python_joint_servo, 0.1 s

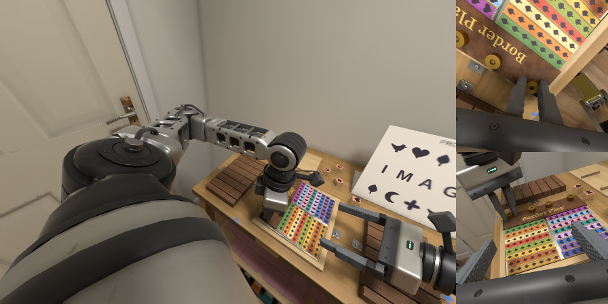R joints 61 31 -79 96 -54 41 -68, 392 82 86, -18 92 -34, 98 19 0, 110. L joints 62 60 -70 135 77 -96 22, 307 206 45, 0 0 -100, -75 -66 0, 18. Torso joints 407. Base. Head 57 38. Camera 87 72 433, 43 66 -62, 84 -54 0
right.servo_j([1.060, 0.541, -1.374, 1.681, -0.948, 0.719, -1.195])
right.gripper.move(0.110)
left.servo_j([1.074, 1.053, -1.223, 2.350, 1.338, -1.674, 0.391])
left.gripper.move(0.018)
torso.move(0.407)
base.move(0.000, 0.000, 0.000)
head.move(0.995, 0.663)

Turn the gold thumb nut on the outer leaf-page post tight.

right.servo_j([1.058, 0.541, -1.374, 1.680, -0.948, 0.719, -1.197])
left.servo_j([1.099, 1.056, -1.254, 2.350, 1.341, -1.660, -0.084])
left.gripper.move(0.012)
